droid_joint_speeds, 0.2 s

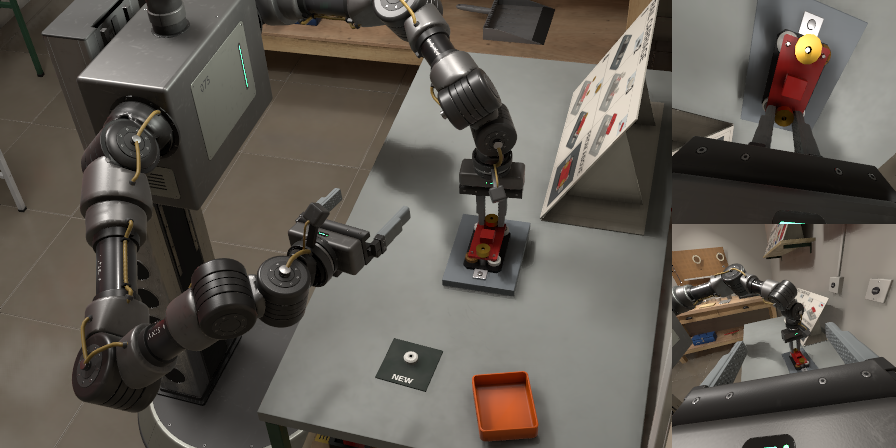R joints 47 62 -12 106 -53 40 -111, 511 -292 347, 25 97 -7, 96 -24 12, 110. L joints 103 -9 -123 54 -68 30 -108, 622 23 63, 0 1 -100, -99 -11 0, 25. Torso joints 688. Base. Camera 909 -1240 1268, -32 66 -68, 93 34 -10

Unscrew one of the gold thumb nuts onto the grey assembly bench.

[0.01, 0.00, 0.00, 0.00, 0.00, 0.00, 0.01, 0.00, -0.13, 0.04, 0.37, -0.16, -0.34, -0.29, 1.78, 0.81, -0.002, 0.000, 0.000, 0.00]
